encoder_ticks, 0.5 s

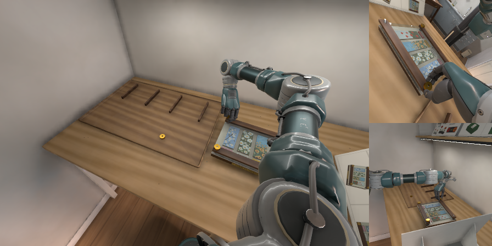R joints 88 74 -101 59 111 -113 -155, 383 -539 67, 0 0 -100, -79 62 0, 19, tips 15 29 124, 23 63 125, 6 62 125, -10 40 65, -21 40 58. Torso joints 633. Base. Head -38 46. Camera 116 -56 555, 55 -42 -72, -61 -79 0
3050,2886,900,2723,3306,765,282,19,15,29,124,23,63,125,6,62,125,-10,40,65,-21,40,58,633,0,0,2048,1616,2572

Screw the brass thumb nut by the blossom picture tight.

3052,2955,894,2721,3473,895,602,3,16,44,120,22,57,123,6,55,122,-10,40,59,-21,40,54,633,0,0,2048,1617,2572
